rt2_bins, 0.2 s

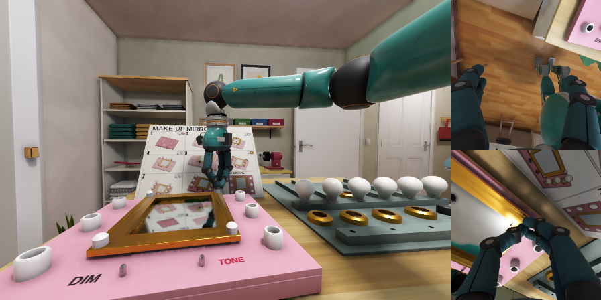R 574 -147 73, 0 0 -100, 52 -85 0, 0, tips 0 -5 145, 12 3 146, -12 4 146. L 320 301 218, 0 0 -100, 0 -100 0, 126, tips 0 75 145, 12 -74 147, -12 -74 147. Base. Head -20 2. Camera 185 -31 173, 94 -34 -3, -34 -94 0

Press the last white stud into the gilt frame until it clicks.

0 128 128 120 128 128 128 255 128 128 128 128 128 128 128 128 128 128 128 128 128 128 128 0 128 128 128 128 128 128 128 128 128 128 128 128 128 128
